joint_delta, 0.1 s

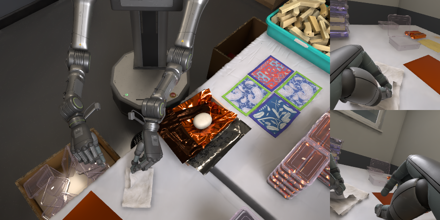R joints 42 13 68 49 -34 -14, 912 -154 828, 53 48 -70, 76 10 64, 8, tips 18 37 148, 19 74 149, 7 52 88, -12 48 78, -25 46 71. L joints 55 -7 53 -12 -46 70, 930 -32 803, 43 -56 -71, -85 -53 -10, 0, tips 16 -51 148, 21 -62 150, 8 -54 75, -12 -51 67, -26 -50 61. Torso joints 596. Camera 1337 61 1842, -55 2 -84, 1 100 2

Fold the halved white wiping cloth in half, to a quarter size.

R500500500500500500501t500499499i500501500m500500501r500500501l500500501 L489491498512516471500t503485494i502515494m500501501r500500500l500500500
